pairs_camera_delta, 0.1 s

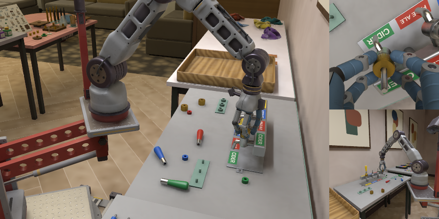R 285 75 1148, -1 89 45, 73 -30 62, 18, tips 19 -17 146, 18 17 146, -18 17 146, -18 -17 147. Base. Camera 700, 2 -89 -45

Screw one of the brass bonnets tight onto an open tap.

grip=-8 thumb thumb_x=+0 thumb_y=+4 thumb_z=+0 index index_x=+0 index_y=-5 index_z=+0 middle middle_x=+0 middle_y=-4 middle_z=+0 ring ring_x=+0 ring_y=+5 ring_z=+0
